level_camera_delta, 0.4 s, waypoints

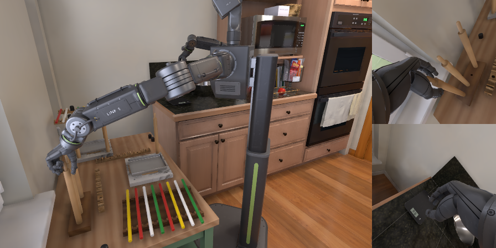R -29 142 1620, 0 100 0, -64 0 76, 18, tips 13 24 104, 20 55 105, 5 55 105, -9 34 55, -18 33 50. L -397 372 586, 0 100 0, 100 0 -9, 32, tips 12 -17 105, 20 -62 106, 5 -62 105, -9 -34 55, -18 -33 49. Base. Camera 614, -1 35 94, 100 2 0

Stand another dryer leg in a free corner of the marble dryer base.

R500500500500500500501t500500500i499501501r500500500l500500500 L500509500500500500498t500498500i500503500m500501500r500500500l501500501 B500500500
